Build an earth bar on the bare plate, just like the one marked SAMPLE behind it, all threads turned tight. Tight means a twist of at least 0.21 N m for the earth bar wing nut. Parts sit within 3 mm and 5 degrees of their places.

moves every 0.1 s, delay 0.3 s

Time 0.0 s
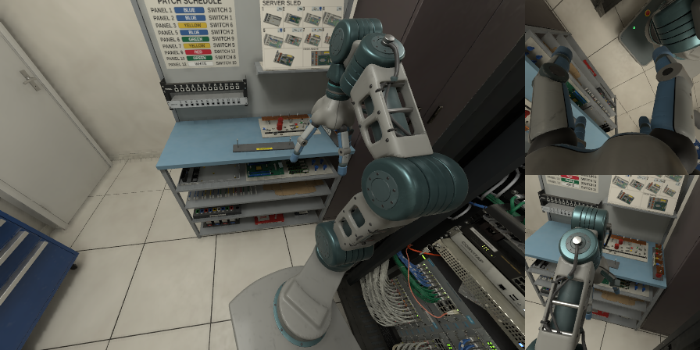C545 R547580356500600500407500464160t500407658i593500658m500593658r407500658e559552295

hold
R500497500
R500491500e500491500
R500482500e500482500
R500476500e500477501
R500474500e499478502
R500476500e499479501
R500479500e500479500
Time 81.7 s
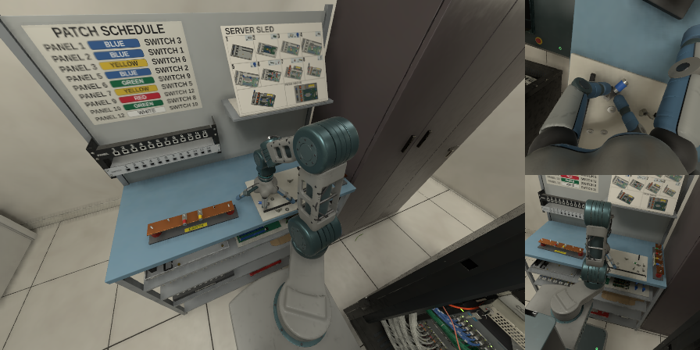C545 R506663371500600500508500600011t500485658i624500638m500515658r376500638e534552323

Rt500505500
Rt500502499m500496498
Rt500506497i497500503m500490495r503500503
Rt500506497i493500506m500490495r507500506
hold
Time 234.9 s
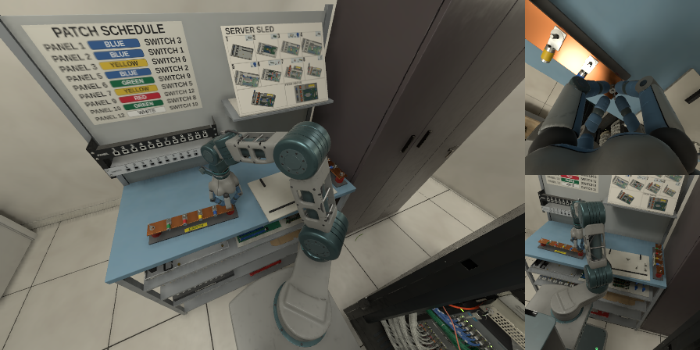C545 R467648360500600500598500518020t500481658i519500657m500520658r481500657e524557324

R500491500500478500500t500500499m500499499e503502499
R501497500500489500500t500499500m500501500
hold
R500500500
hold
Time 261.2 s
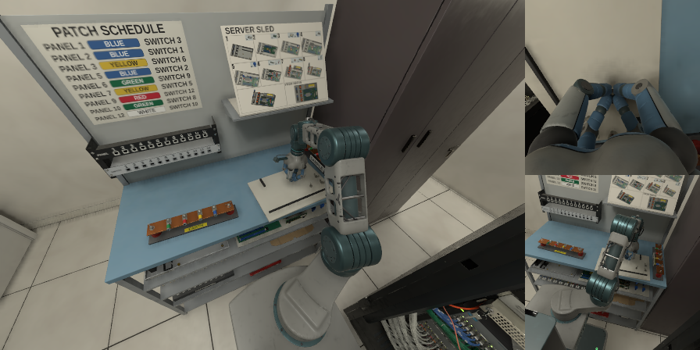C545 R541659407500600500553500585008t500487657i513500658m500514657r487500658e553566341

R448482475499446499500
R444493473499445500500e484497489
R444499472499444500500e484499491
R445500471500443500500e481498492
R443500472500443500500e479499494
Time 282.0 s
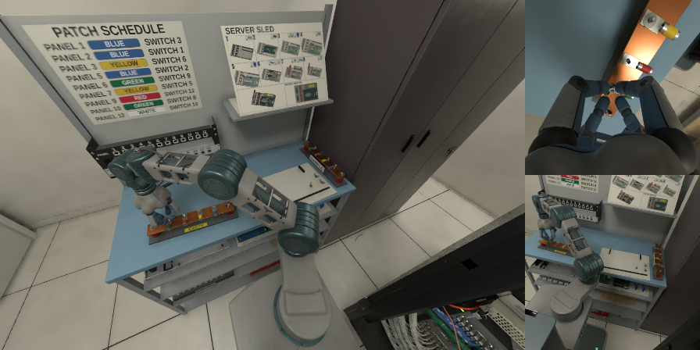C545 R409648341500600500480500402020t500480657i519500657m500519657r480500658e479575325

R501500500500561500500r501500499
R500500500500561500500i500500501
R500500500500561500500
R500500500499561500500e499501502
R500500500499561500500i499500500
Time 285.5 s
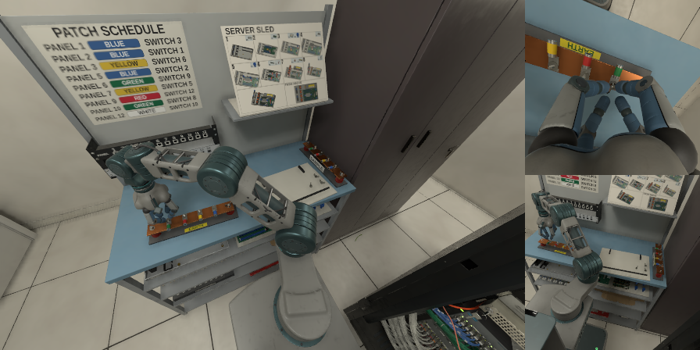C545 R410645342500600500400500497020t500480657i520500657m500519657r481500657e480573325

R500500499500439500500
R500500499501440500500
R500501500501443500500
R500506500500457500500
R500511500500478500500
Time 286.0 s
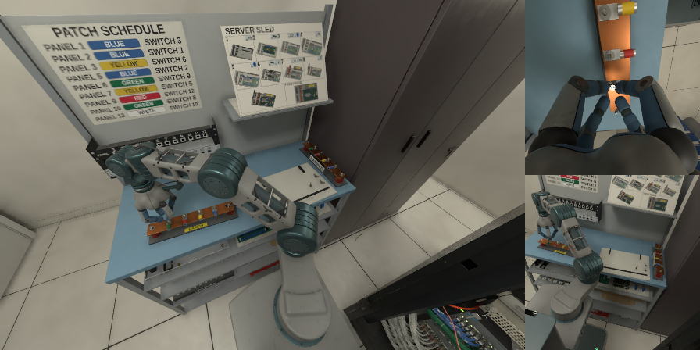C545 R410645341500600499470500405020t500480657i520500657m500519657r481500657e480574325

R500509500500512500500e502505500
R500503500500543500500e500503501
R500500501500558500500m500500501
R500501500500561500500t500501500
R500501500500561500500
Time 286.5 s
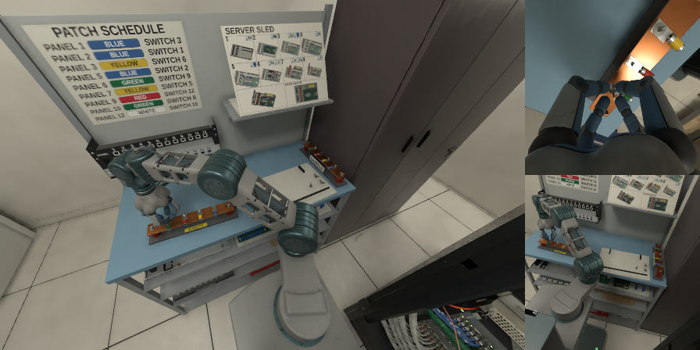C545 R409648341500600500511500401020t500480657i520500657m500519657r481500657e479575325

R500500501500561500500e501500500
R500500501500561500500
R500501500500561500500
R500501500500562500500
R500500501500562500500e498502501
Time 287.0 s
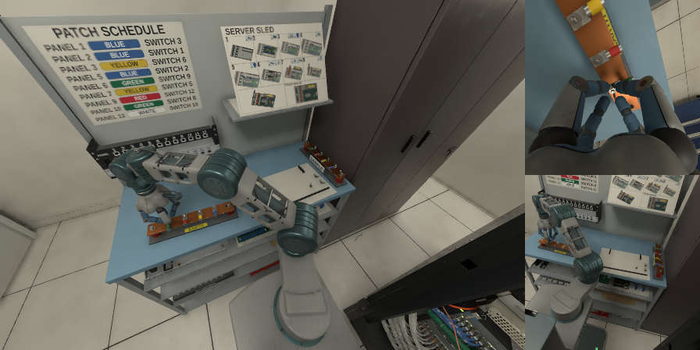C545 R410648342500600500411500454020t500480657i520500657m500520658r481500657e479574325

R500500501500561500500
R500501501500561500500
R501501501499561500500m500499499
R501500501500561500500
R501500501500561500500
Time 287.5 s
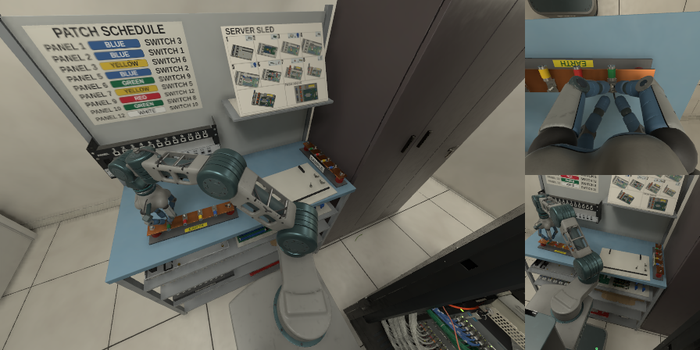C545 R409648342500600500414500551020t500480657i520500657m500520658r481500657e479574325

R499500499500560500500e499501500
R499501499500560500500
R500500500500561500500
R499500500500561500500
R500501500500561500500
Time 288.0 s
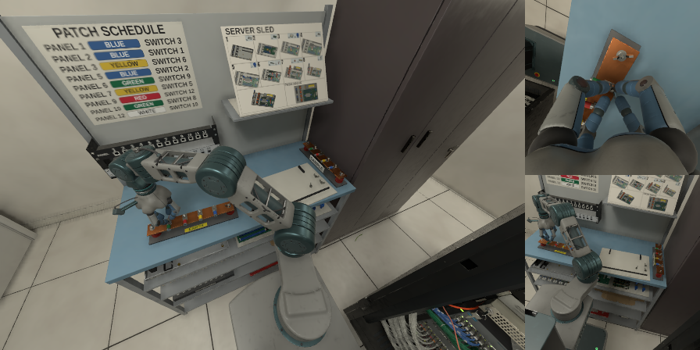C545 R410648342500600500508500600020t500480658i520500657m500520657r481500657e479573325

R500500500500561500500e501499500
R500499501501554500500
R500494501501519500500
R500489501500484500500
R500491500500479500500
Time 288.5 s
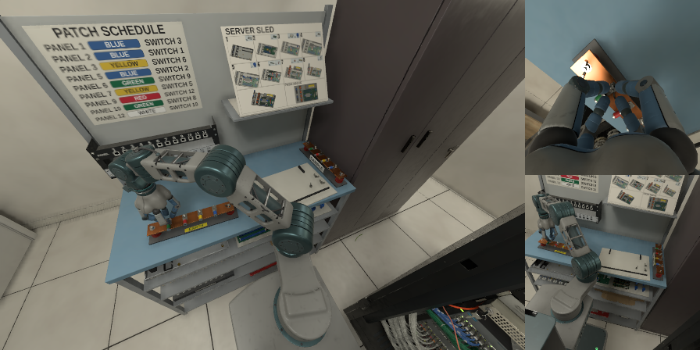C545 R410648341500600500593500536020t500481657i520500657m500520657r481500657e479572325

R500497499500490500500m500500501
hold
R500500500
R500499501500496500500t500505500i495500500m500495500r505500500
R500499500500476500500m500494499
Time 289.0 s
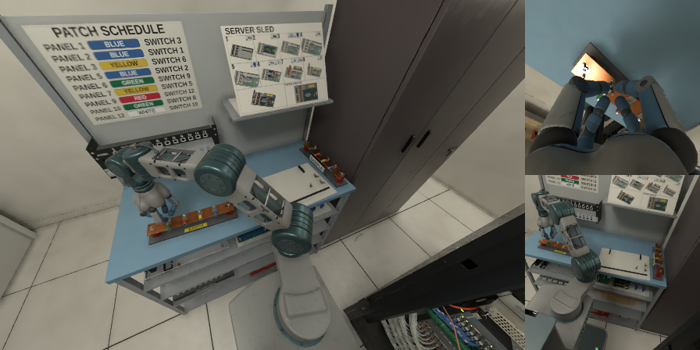C545 R410645342500600500594500535019t500481657i520500657m500519657r481500657e479571324

R500500500500453500500t500505500i495500500m500494499e500505501
R500500500500442500500t500505500i495500500m500494500r505500500
R501500500500440500500t500505500i495500500r505500500
R500500499500440500500t500505500i495500500m500495500r505500500
R500500500500440500500t500505500i495500500m500494500r505500500
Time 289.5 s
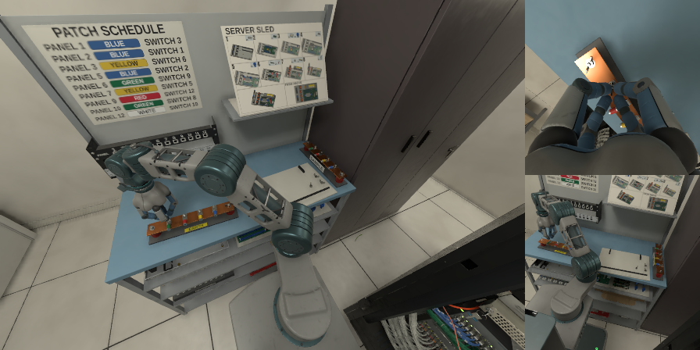C545 R409645341500600500576500565010t500485657i516500657m500514657r485500657e479571324

R500500500499439500500t500506499i494500499m500494499r506500499e501503502
R500500500499439500500t500503498i496500498m500496498r504500498
R500500500500440500500t500506497i491500496m500492496r509500496
R500500500500440500500t500507497m500491496
R501500500500440500500
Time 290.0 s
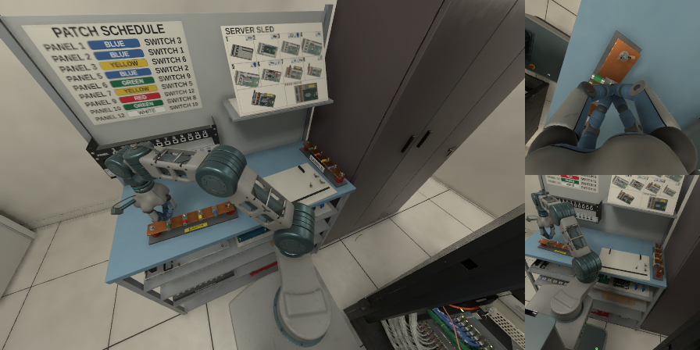C545 R410645341500600500476500597002t500490659i512500659m500511659r488500659e479572324

R501500501500440500500t500506497m500492496e501504501
R500500500500439500500
R500500500500439500500t500506497
R500500500500440500500i492500496r508500496
R500500500500440500500
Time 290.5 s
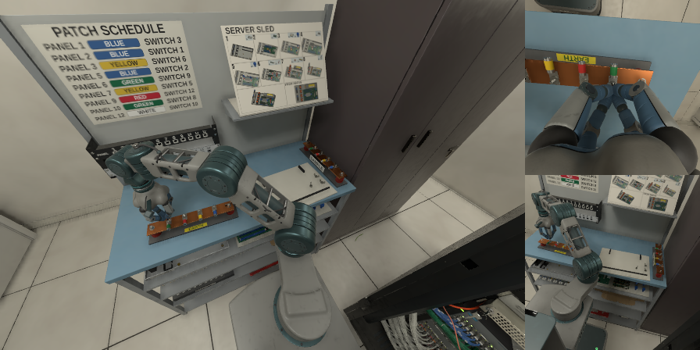C545 R410645342500600500402500522001t500490659i512500659m500510659r488500659e480573325

R500500500500440500500t500505497
R500500500500440500500e501505500
R500499500500440501500r507500496
R500500500500439501500i493500496
R500500500500439500500m500493496
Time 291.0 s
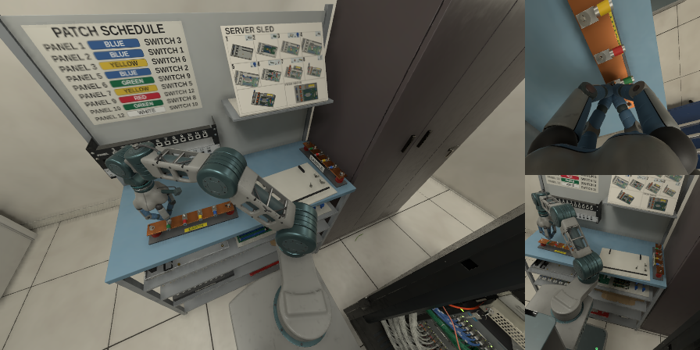C545 R410645341500600500446500416001t500490659i512500659m500510659r488500659e480575325

R500501500501444500500
R500505500500465500500
R501509500500486500500
R500511500
R500509500500504500500
